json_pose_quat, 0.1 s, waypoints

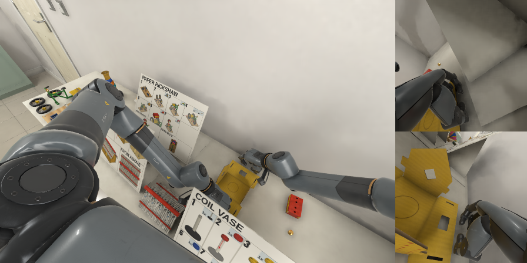R 578 15 16, 14 -4 -99, 46 89 3, 9, tips 17 28 107, 26 64 109, 6 44 75, -13 40 67. L 338 67 1, 7 -1 -100, 4 100 -1, 8, tips 17 -29 107, 25 -64 109, 6 -44 75, -13 -40 67. Base. Head 29 49. Camera 120 37 707, 58 32 -75, 48 -88 0
{"right": {"position": [0.578, 0.015, 0.016], "rotation": [0.075, 0.236, 0.969, -0.004], "gripper": 0.009, "thumb": [0.017, 0.028, 0.107], "index": [0.026, 0.064, 0.109], "middle": [0.006, 0.044, 0.075], "ring": [-0.013, 0.040, 0.067]}, "left": {"position": [0.338, 0.067, 0.001], "rotation": [0.035, 0.020, 0.999, -0.004], "gripper": 0.008, "thumb": [0.017, -0.029, 0.107], "index": [0.025, -0.064, 0.109], "middle": [0.006, -0.044, 0.075], "ring": [-0.013, -0.040, 0.067]}, "base": [0.000, 0.000, 0.000], "head": [0.499, 0.850]}

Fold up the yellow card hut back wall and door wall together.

{"right": {"position": [0.580, 0.021, 0.008], "rotation": [0.094, 0.183, 0.979, -0.004], "thumb": [0.018, 0.029, 0.108], "index": [0.025, 0.064, 0.109]}, "left": {"position": [0.337, 0.066, 0.000], "rotation": [0.034, 0.015, 0.999, -0.002], "gripper": 0.009, "thumb": [0.017, -0.028, 0.107], "index": [0.026, -0.064, 0.109], "middle": [0.006, -0.044, 0.074], "ring": [-0.013, -0.041, 0.066]}, "head": [0.480, 0.849]}
